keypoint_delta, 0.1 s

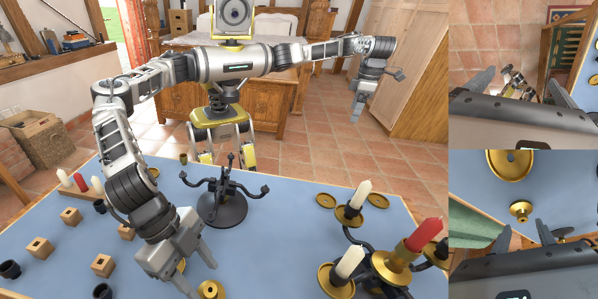R -35 412 171, 50 82 -27, 47 0 88, 50. L 466 322 680, 0 100 0, -45 0 -89, 110. Base. Camera 488, 1 59 81, 100 -1 0

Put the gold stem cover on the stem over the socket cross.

R506514496499500501499500501 L500500500 B500500500
